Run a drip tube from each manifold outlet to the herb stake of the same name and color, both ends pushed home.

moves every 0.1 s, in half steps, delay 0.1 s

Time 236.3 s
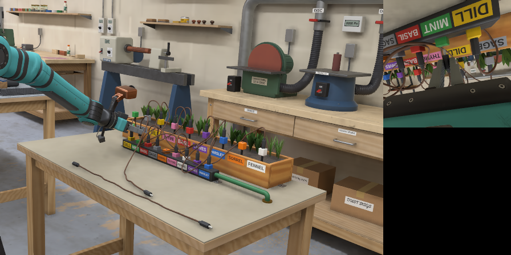C513 R455609687576539552444500583013

R500518498
R500520498
R500524498
R500528498500500502500
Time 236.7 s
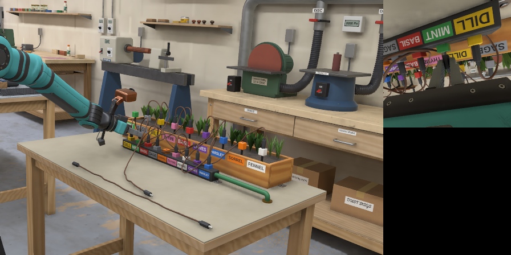C513 R455612687576538552444500583013

hold
hold
R500510498
R500502498
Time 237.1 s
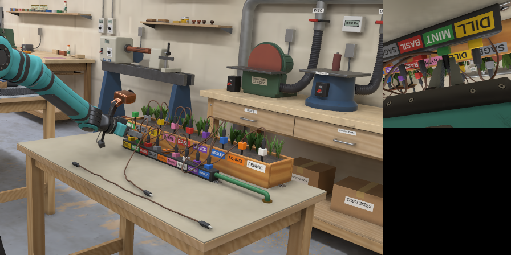C513 R455613687577536553444500583013

R500496498
R500494498
R500492498
hold
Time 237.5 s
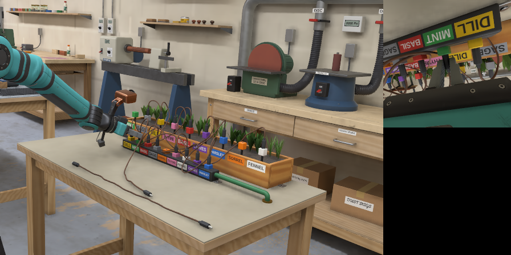C513 R455613687576539552444500583013

hold
hold
hold
hold
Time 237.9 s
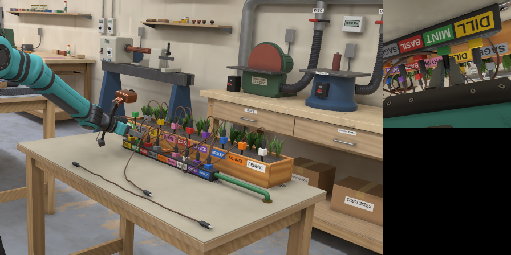C513 R455613687576539552444500583013

hold
hold
R500496498500500500500
hold
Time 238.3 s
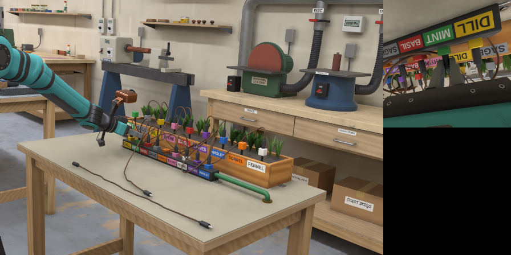C513 R455613687576539552444500583013

hold
hold
hold
hold
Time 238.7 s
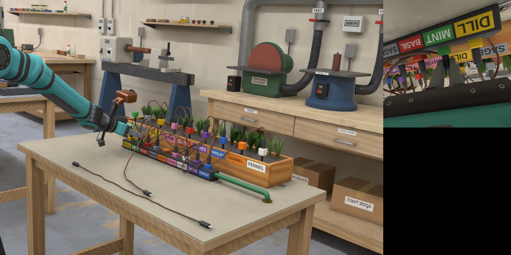C513 R455613687576540552444500583013

hold
hold
R500498498500500500511
hold
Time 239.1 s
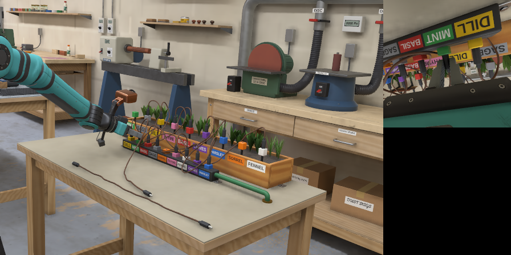C513 R455613687576540552444500583013

hold
R500498498
hold
R486488488
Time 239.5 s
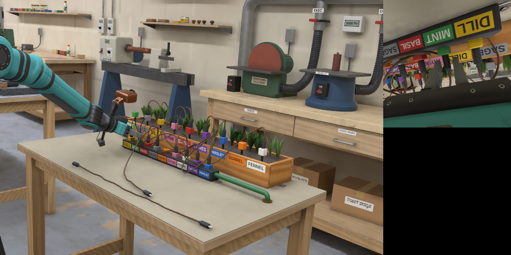C513 R455613687576540552444500583024

R468476474
R451452459496496500500
R445430447490490500500
R457418447480484502500
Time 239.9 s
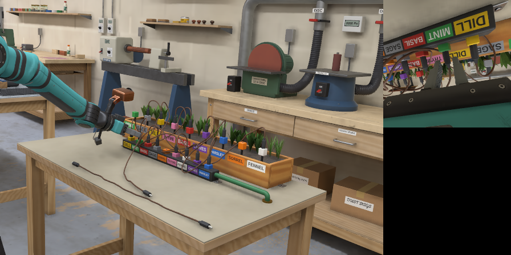C513 R451610684576540552444501583024

R475414450472478504505
R493420456466474504500
R503426456466472504500
R509434448464470502500
